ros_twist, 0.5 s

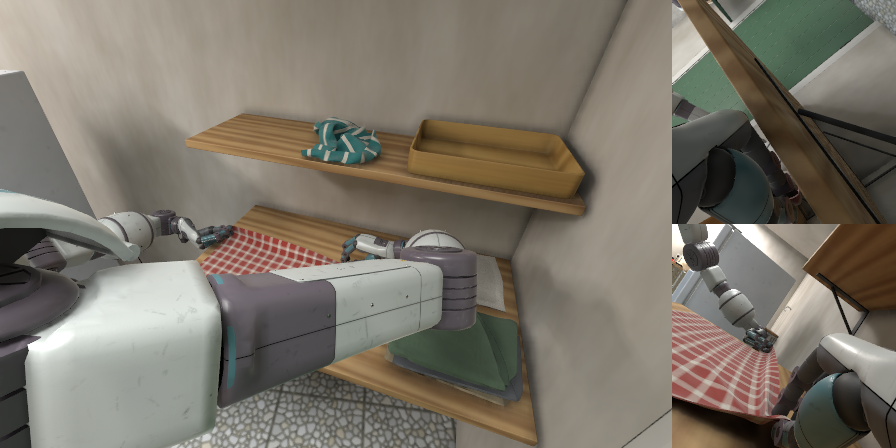R 782 -250 807, 5 58 -81, 8 81 58, 0, tips 22 51 151, 30 70 154, 6 68 153. L 781 212 815, 60 -80 9, 80 60 2, 0, tips 21 -47 154, 30 -63 155, 6 -61 155. Base. Camera 24 -452 1504, 78 26 -57, 33 -94 2

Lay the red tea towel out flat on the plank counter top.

right_twist: {linear: {x: 0.001, y: -0.001, z: -0.001}, angular: {x: 0.00, y: 0.00, z: 0.00}}
right_gripper: {position: 0.008}
right_thumb: {thumb_x: -0.002, thumb_y: -0.024, thumb_z: 0.008}
right_index: {index_x: 0.001, index_y: 0.015, index_z: 0.007}
right_middle: {middle_x: 0.000, middle_y: 0.008, middle_z: 0.005}
left_twist: {linear: {x: 0.002, y: 0.001, z: -0.002}, angular: {x: 0.00, y: 0.00, z: 0.00}}
left_gripper: {position: 0.009}
left_thumb: {thumb_x: -0.002, thumb_y: 0.035, thumb_z: 0.006}
left_index: {index_x: 0.002, index_y: -0.038, index_z: 0.005}
left_middle: {middle_x: 0.000, middle_y: -0.029, middle_z: 0.003}
cmd_vel: {linear: {x: 0.000, y: 0.000}, angular: {z: 0.000}}
